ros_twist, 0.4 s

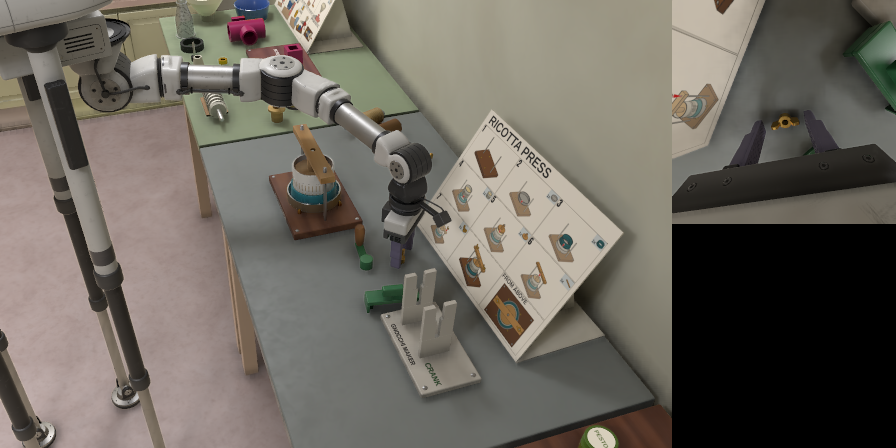R 641 -514 22, -1 0 -100, -85 -52 1, 55. Base. Camera -62 -1362 989, 42 65 -63, 85 -53 0

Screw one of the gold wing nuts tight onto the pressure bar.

twist: {linear: {x: -0.001, y: 0.000, z: -0.002}, angular: {x: 0.00, y: 0.01, z: 0.00}}
gripper: {position: 0.031}
cmd_vel: {linear: {x: 0.000, y: 0.000}, angular: {z: 0.000}}
